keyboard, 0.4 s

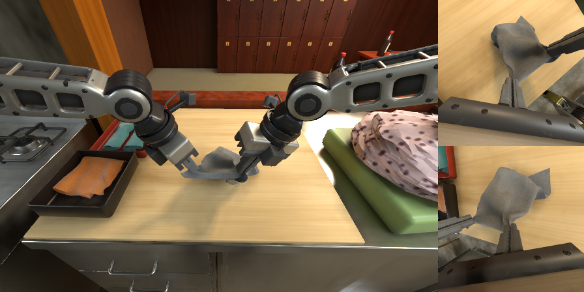R 56 313 296, -39 91 14, 90 34 26, 2. L -63 312 298, 33 92 20, 62 -5 -78, 2. Base. Head 0 40. Camera 415, 0 64 77, 100 0 0

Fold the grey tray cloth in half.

R> a3 f39 s29 i2 L> a2 f39 s28 i1
